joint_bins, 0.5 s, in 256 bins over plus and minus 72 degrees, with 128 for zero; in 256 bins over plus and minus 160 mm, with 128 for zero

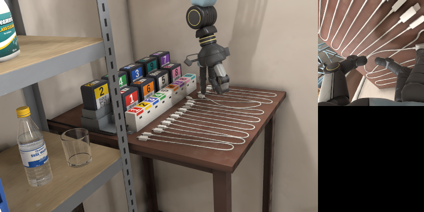R joints 37 71 6 98 -16 30 35, 512 -282 56, -27 14 -95, 56 -78 -27, 19, tips 0 -22 158, 30 121 159, 0 20 160, -30 125 157. Torso joints 821. Base. Camera 191 822 484, 43 -82 -37, -90 -43 -9

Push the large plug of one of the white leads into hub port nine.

110 121 110 143 134 95 151 32 128 128 128 128 127 129 128 128 128 128 128 128 128 128 128 128
